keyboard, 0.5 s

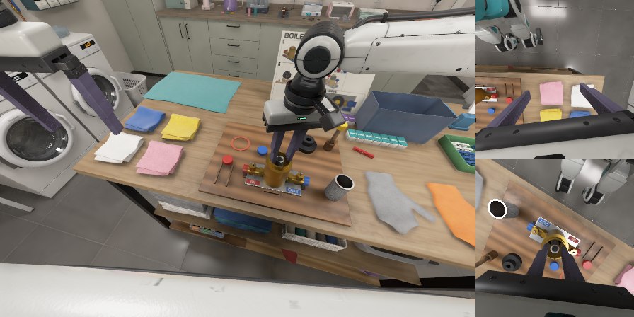R 120 354 284, 0 100 3, -99 0 -13, 34. L -320 227 263, 0 100 0, -100 0 6, 128. Camera 488, 0 79 61, 100 0 0

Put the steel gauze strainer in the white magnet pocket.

R> d18 r18 s6 z38
